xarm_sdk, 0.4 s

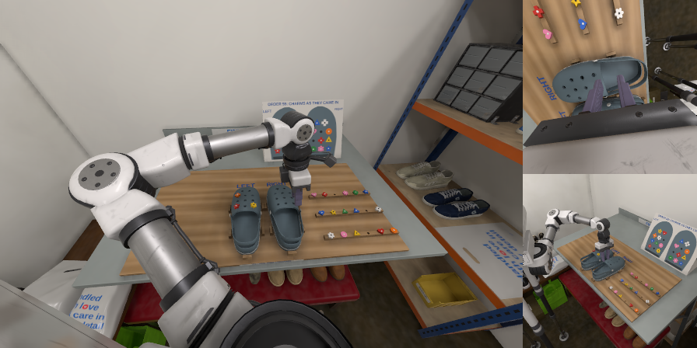R 617 32 163, -5 -15 -99, -92 -37 10, 26. Base. Camera 250 26 569, 71 23 -66, 31 -95 0
arm.set_servo_cartesian([617.1, 31.7, 162.8, 174.3, -6.7, -67.4])
arm.set_gripper_position(202)
base.move(0.0, 0.0, 0.0)

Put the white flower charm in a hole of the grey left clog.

arm.set_servo_cartesian([610.5, -62.7, 148.2, 177.4, -3.6, -67.2])
arm.set_gripper_position(233)
base.move(0.0, -0.2, 0.0)
